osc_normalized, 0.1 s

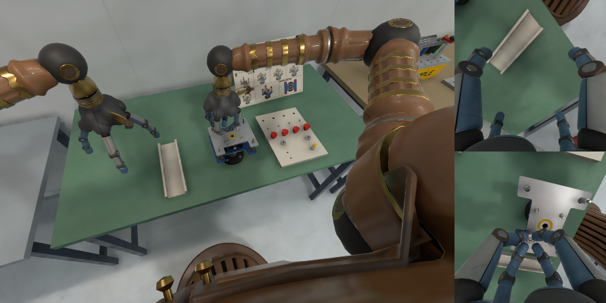R 591 -190 176, 1 0 -100, -80 60 0, 18, tips 0 -19 179, 19 0 179, 0 19 179, -18 0 179. L 593 168 244, 0 0 -100, -100 6 0, 195, tips 0 110 179, 110 0 179, 0 -110 179, -109 0 179. Camera 104 -25 770, 52 -20 -83, -35 -94 0

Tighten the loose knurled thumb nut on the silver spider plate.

[-0.001, -0.001, -0.004, 0.000, 0.002, 0.285, 0.82, 0.000, 0.000, 0.000, 0.000, 0.000, 0.000, 0.000, 0.000, 0.000, 0.000, 0.000, 0.000, 0.000, 0.000, 0.000, 0.000, 0.000, 0.000, -1.00, 0.000, 0.000, 0.000, 0.000, 0.000, 0.000, 0.000, 0.000, 0.000, 0.000, 0.000, 0.000]
